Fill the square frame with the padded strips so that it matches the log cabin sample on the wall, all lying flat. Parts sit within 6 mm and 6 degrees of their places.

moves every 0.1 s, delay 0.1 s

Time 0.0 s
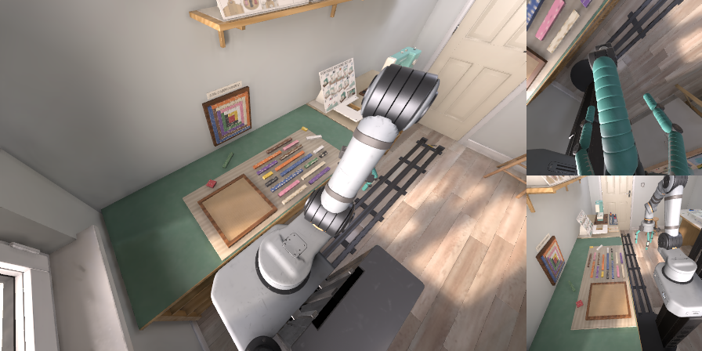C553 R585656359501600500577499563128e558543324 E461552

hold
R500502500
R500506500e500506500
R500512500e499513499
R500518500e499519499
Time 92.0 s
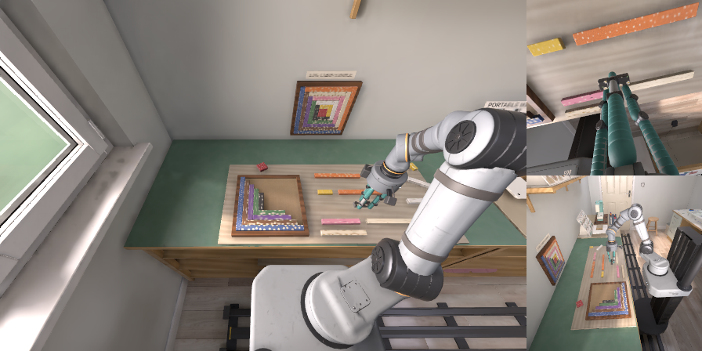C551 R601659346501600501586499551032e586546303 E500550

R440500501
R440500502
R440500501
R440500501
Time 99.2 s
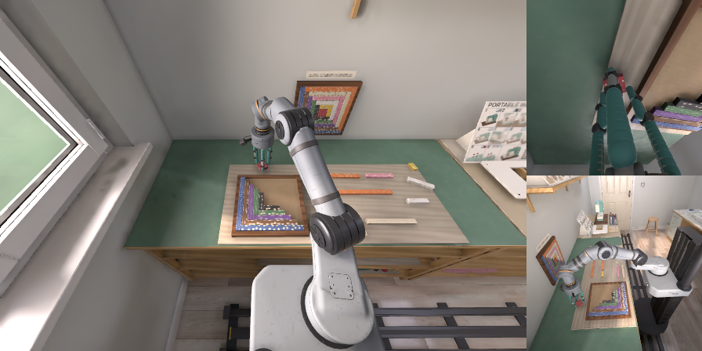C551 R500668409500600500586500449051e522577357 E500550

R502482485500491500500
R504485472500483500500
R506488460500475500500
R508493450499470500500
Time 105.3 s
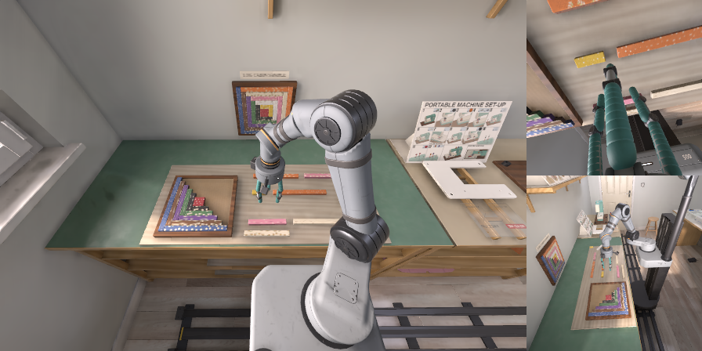C551 R506661357500600500587500550065e536549322 E500550

R506500502500505500500
R513500506500510500500
R524500512500520500500
R535500516500529500500
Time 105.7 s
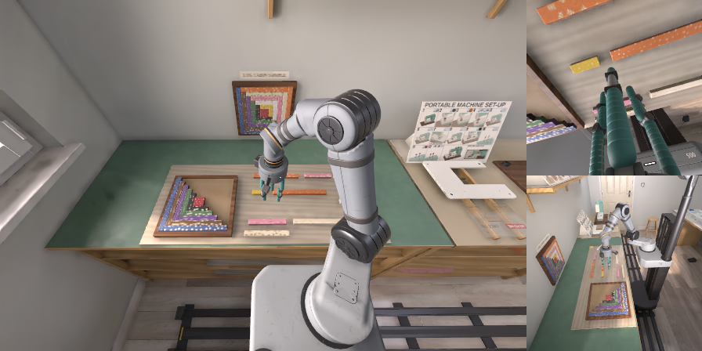C551 R509661358500600500590500543050e538549322 E500550

R543500520500534500500
R548500523500537500500
R550500524500538499500
R550500523500538499500
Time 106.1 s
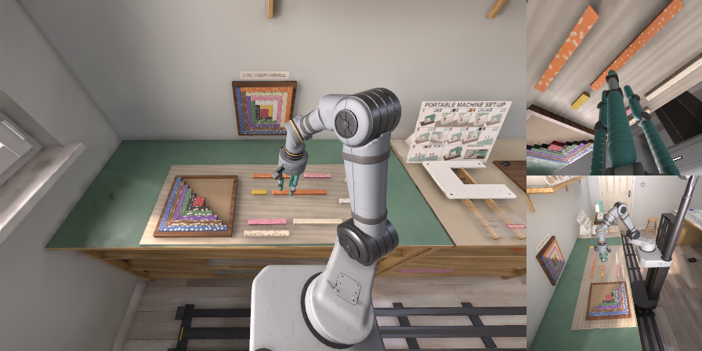C551 R529661367500600500599500488040e548549325 E500550

R550500524500538499500
R550500523500538499500
R550500524501537499500
R550500524501537499500
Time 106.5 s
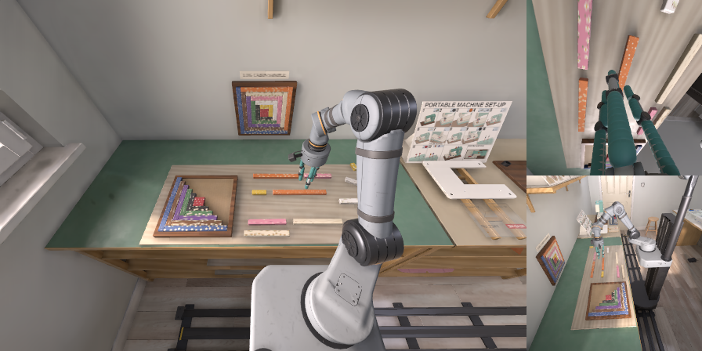C551 R551661377500600499577500436040e558551330 E500550

R550500524501537499500
R550500524500537499500
R550500524500538499500
R550500524501538499500
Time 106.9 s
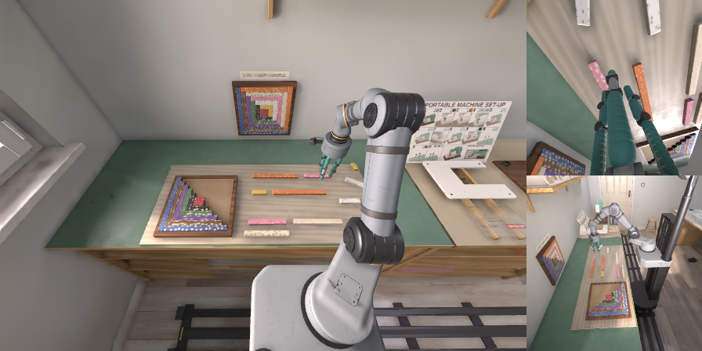C551 R573661387499600499530499405040e569556336 E500550

R550500524501537499500
R550500524501537499500
R550503525500537499500
R550505525500537499500
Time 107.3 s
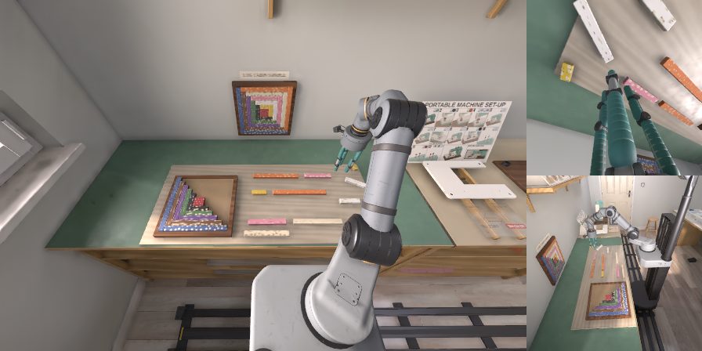C551 R595661397499600499474499403040e579564344 E500550

R546507523501534499500
R540509520501530499500
R528510515501521499500
R517510510501513499500
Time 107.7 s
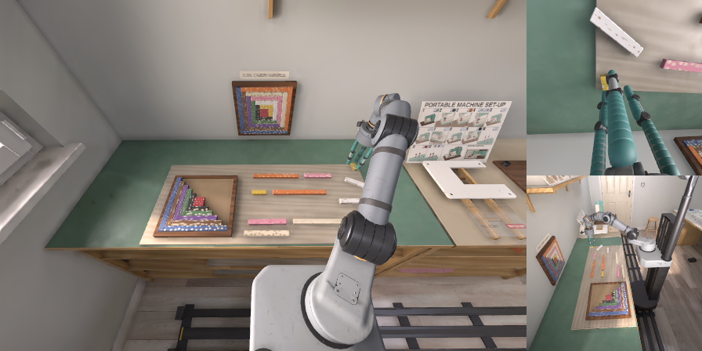C551 R612664405499600499435499424040e590579352 E500550

R508506505
R502501502
hold
hold
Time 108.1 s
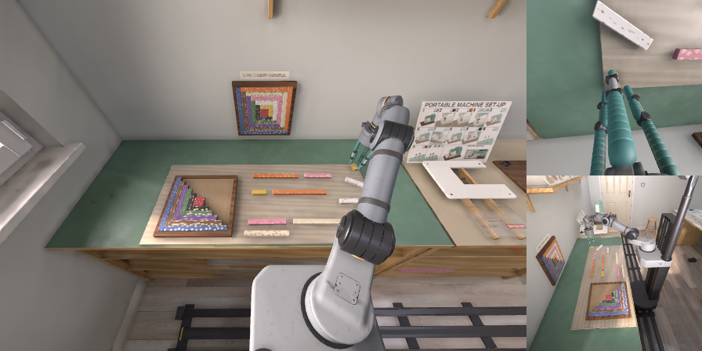C551 R617666407500600500426500433040e592586354 E500550

R500506499500501500500
R500512497500502500500
R500512498500502500500
R500507500500501500481
